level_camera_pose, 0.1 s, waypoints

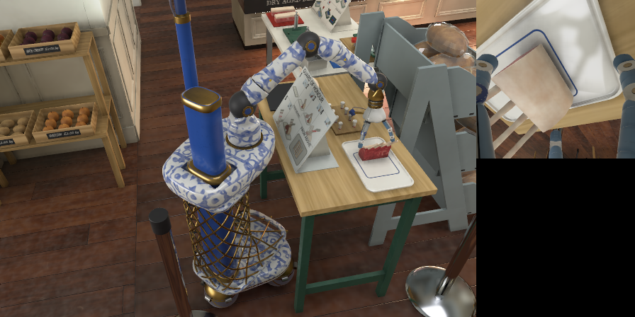R 524 1105 1344, 4 98 -21, 77 11 63, 142, tips 0 -82 147, 71 41 147, -71 41 146. Base. Camera 1182, -3 66 75, 100 5 0
R631776586504598479577511563142t500500500i500500500m500500500 B500500500

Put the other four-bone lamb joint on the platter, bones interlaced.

R629763595496598481592511538142t500501501 B500501500
